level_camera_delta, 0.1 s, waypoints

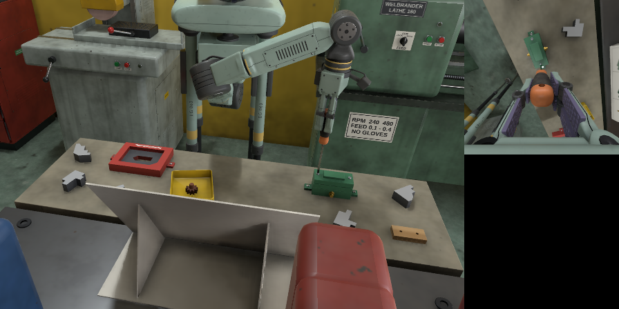R 267 467 909, 0 100 0, -49 0 -87, 31. Base. Camera 1594, 2 54 84, 100 -3 0

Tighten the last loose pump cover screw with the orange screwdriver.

R501499499500465500491 B500500500
